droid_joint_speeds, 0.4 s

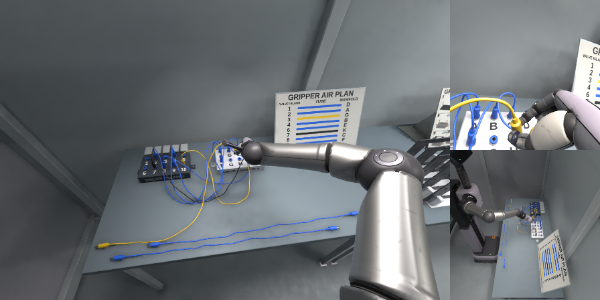R joints 103 40 55 96 39 45 -48, 633 -113 150, 35 39 -85, 83 -56 8, 3, tips 13 29 104, 14 50 105, 5 37 54, -9 36 48. Torso joints 824. Base. Camera 131 -10 678, 69 -7 -72, -11 -99 0

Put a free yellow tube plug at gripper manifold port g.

[-0.42, -0.15, 0.18, -0.42, -0.41, -0.25, 0.53, 1.00, 0.000, 0.005, -0.003, 0.000, -0.005, -0.003, 0.000, 0.000, 0.000, 0.000, 0.000, 0.000, 0.000, 0.000, 0.000, 0.000]
